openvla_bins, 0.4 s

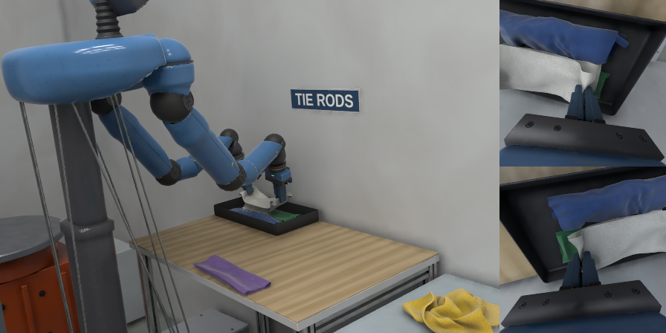R 116 117 2160, 13 88 45, -64 -27 72, 8. L -5 95 2315, 34 92 18, -56 5 83, 7. Base. Camera 1544, -9 -97 -22

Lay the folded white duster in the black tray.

138 141 137 123 127 134 19 138 141 137 123 127 134 21 128 128 128
